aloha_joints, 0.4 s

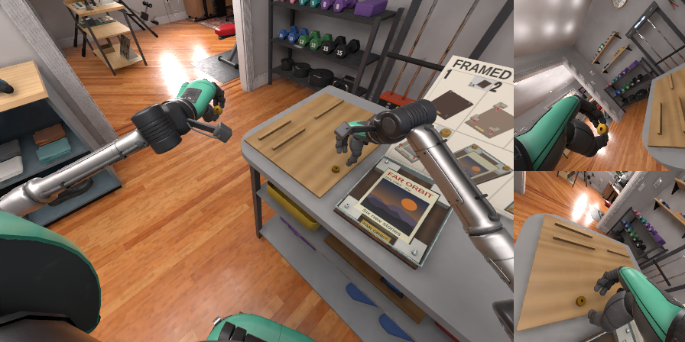R joints 49 19 -39 90 31 -75 14, 598 -52 878, 3 -1 -100, 90 43 2, 34, tips 15 22 124, 24 71 125, 6 72 125, -10 40 66, -22 39 60. L joints 9 64 -10 133 3 -56 60, 536 292 1001, 61 12 -78, -79 -4 -62, 14, tips 15 -32 124, 24 -61 125, 7 -62 125, -10 -43 56, -22 -42 51. Torso joints 247. Base. Head 19 42. Camera 130 28 1297, 61 25 -75, 33 -94 -4
[0.163, 1.115, -0.180, 2.319, 0.049, -0.984, 1.045, 0.15, 0.015, -0.032, 0.124, 0.024, -0.061, 0.125, 0.007, -0.062, 0.125, -0.010, -0.043, 0.056, -0.022, -0.042, 0.051, 0.861, 0.323, -0.688, 1.562, 0.536, -1.304, 0.238, 0.35, 0.015, 0.022, 0.124, 0.024, 0.071, 0.125, 0.006, 0.072, 0.125, -0.010, 0.040, 0.066, -0.022, 0.039, 0.060, 0.247, 0.000, 0.000, 0.000, 0.340, 0.739]

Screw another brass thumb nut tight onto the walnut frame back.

[-0.085, 1.188, 0.057, 2.347, 0.016, -0.876, 1.119, 0.00, 0.016, -0.046, 0.119, 0.023, -0.054, 0.122, 0.006, -0.056, 0.122, -0.010, -0.042, 0.056, -0.021, -0.042, 0.051, 0.861, 0.285, -0.702, 1.479, 0.553, -1.257, 0.206, 0.35, 0.015, 0.023, 0.124, 0.024, 0.071, 0.125, 0.006, 0.071, 0.125, -0.010, 0.040, 0.066, -0.021, 0.040, 0.060, 0.247, 0.000, 0.000, 0.000, 0.340, 0.737]
